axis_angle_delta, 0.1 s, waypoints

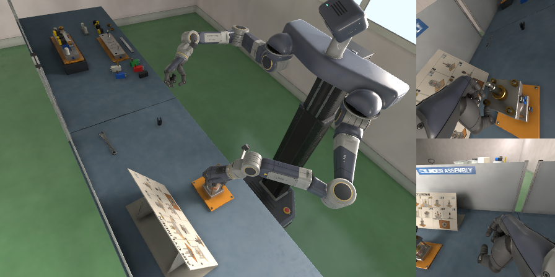R 481 -401 311, 11 61 -79, 98 -17 1, 9, tips 17 30 107, 18 64 108, 6 43 74, -10 40 66, -21 39 59. L 549 32 147, 0 -1 -100, -68 74 0, 9, tips 17 -30 107, 18 -65 108, 6 -44 74, -10 -40 66, -21 -39 59. Base. Camera 998 441 1122, -44 -48 -76, -82 57 11

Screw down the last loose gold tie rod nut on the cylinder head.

right position: 0.1 0.0 0.0; rotation: -0.97 0.17 -0.15 0.1; gripper: 0.9; thumb: -0.1 0.0 0.0; index: 0.0 0.0 0.1; middle: 0.0 0.0 0.0; ring: 0.0 0.1 -0.1; little: 0.1 0.0 -0.2
left position: 0.5 1.1 0.0; rotation: 0.05 -0.10 0.99 0.6; gripper: 1.0; thumb: 0.0 0.0 -0.1; index: 0.0 0.1 0.1; middle: 0.0 0.0 0.0; ring: 0.0 0.0 -0.1; little: 0.0 0.0 0.0
base: 0.0 0.0 0.0
